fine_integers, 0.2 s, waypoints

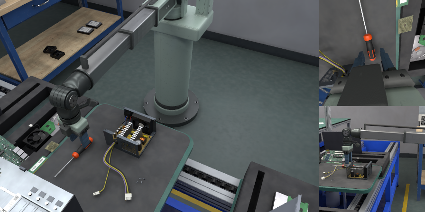R 1074 107 78, 0 0 -100, -5 -100 0, 48. Camera 1458 640 855, -62 -32 -72, -46 89 -1
107376,10698,7765,31391,-804,-32,4778

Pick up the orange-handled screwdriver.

107405,10655,6739,31388,-807,10,4778
